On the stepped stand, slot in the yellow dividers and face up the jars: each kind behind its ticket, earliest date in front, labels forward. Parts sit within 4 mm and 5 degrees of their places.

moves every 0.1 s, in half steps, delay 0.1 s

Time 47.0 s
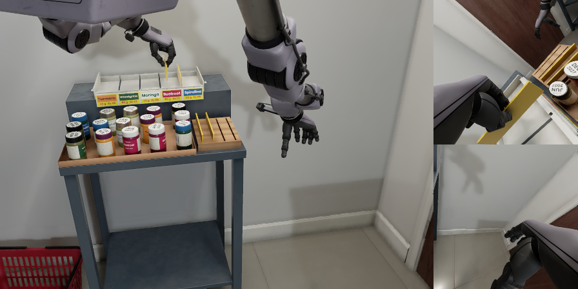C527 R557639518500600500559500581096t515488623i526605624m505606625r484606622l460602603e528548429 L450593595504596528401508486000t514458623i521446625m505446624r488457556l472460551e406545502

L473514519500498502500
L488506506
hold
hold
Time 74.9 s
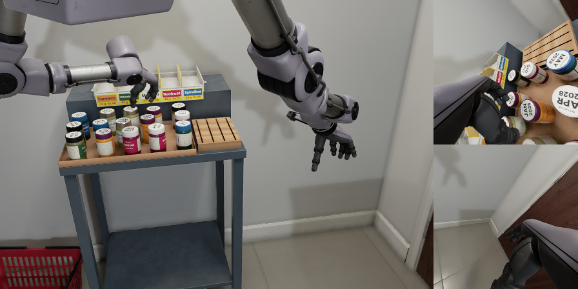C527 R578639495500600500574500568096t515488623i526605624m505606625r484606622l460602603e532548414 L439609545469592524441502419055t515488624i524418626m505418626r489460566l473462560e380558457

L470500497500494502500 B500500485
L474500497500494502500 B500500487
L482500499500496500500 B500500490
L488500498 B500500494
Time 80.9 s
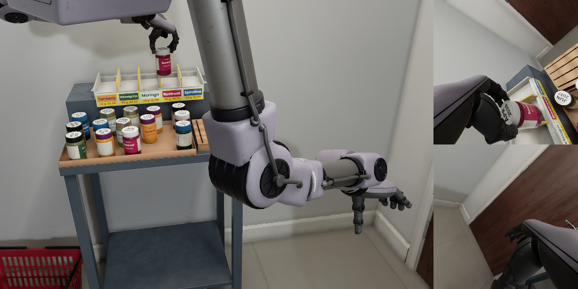C527 R591643436527596496579480558096t515488623i526605624m505606625r484606622l460602603e511568366 L453576583480591537412500453043t515482624i523424625m505425625r488457556l472460551e376527506

L497498584502526500500
L497500578502526500500
L499504574500526500500
L499512570500526500500
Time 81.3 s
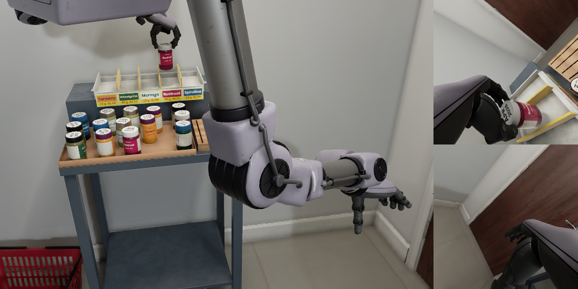C527 R591643436527596496579480558096t515488623i526605624m505606625r484606622l460602603e511568366 L453576600487591540405500470043t515483624i523424625m505425625r488457556l472460551e385530512

L498526558502524500500t502483497
L496540544502522500500
L495552528502518500500
L497554518502512500500
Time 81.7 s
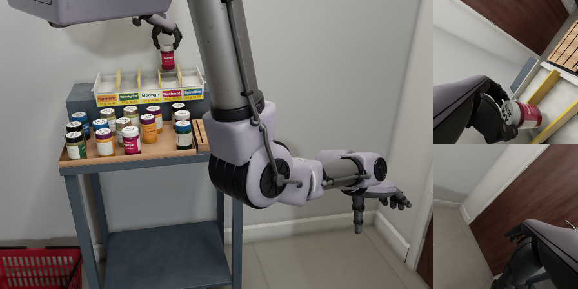C527 R592643436527596496579480558096t515488623i526605624m505606625r484606622l460602603e511568366 L453581612495591541401500486043t515482624i523424625m505425625r488457556l472460551e399532517

L496538510500506502500
L498514504500502502500
hold
hold
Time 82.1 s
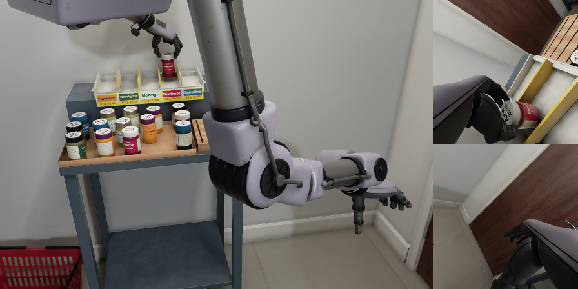C527 R592643436527596496579480558096t515488623i526605624m505606625r484606622l460602603e511568366 L452589615497591542400500492043t515482624i523424625m505425625r488457556l472460551e406534519

L498506508498502500500
L499514514496504500500
L500514512496504500500
L500514506498502500500t501488498i500507499m500505499
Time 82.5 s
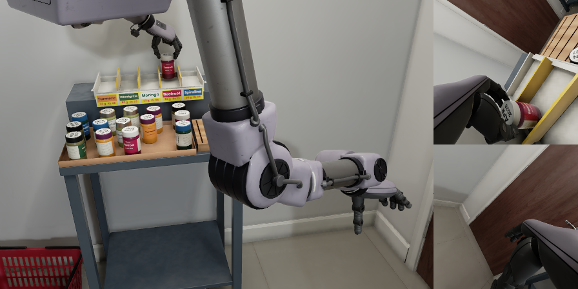C527 R591643436527596496579480558096t515488623i526605624m505606625r484606622l460602603e511568366 L452591616497591541400500493043t515482624i523424625m505425625r488457556l472460551e410533520

L498512500t500496500i500502500m500502500
L500508500t500501500i500499500m500499500
hold
Li500499500m500499500
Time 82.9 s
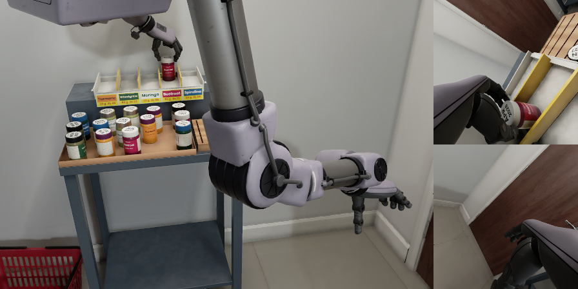C527 R591643436527596496579480558096t515488623i526605624m505606625r484606622l460602603e511568366 L452593617498592540400500494045t515484625i523423626m505425626r488457556l472460551e413532521

Lt500501500i500499500m500499500
L500498500t500503500i500497500m500497500
L500488500t500505500i500495500m500494500r500501503l500501502
L500478498r500502506l500502505
L503478482496504500500t500502500i500498500r500503507l501502506
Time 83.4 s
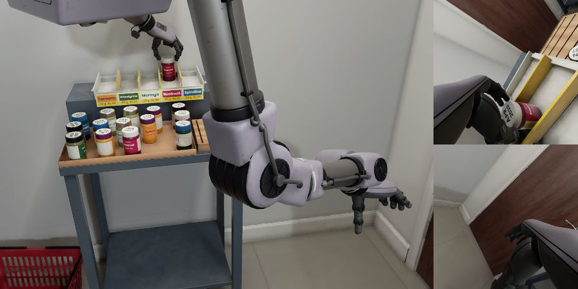C527 R592643436527596496579480558096t515488623i526605624m505606625r484606622l460602603e511568366 L452591617498592540400500494054t515488624i524419626m505420625r488458557l472461552e412532521

L510486462490510498500r500501506l500501505
L520496441484514499500r500500504l500500504
L525504429480518501500t500499500r500500503
L531516415476522501500
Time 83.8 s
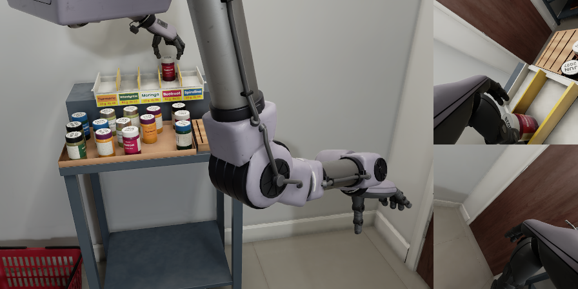C527 R591643436527596496579480558096t515488623i526605624m505606625r484606622l460602603e511568366 L455589608500594533400500501056t515489624i524418626m505418625r489460565l473462559e406533519

L532524407474524501500r500500501
L534532401472526501500
L534538399470526503500
L532546399468528505500
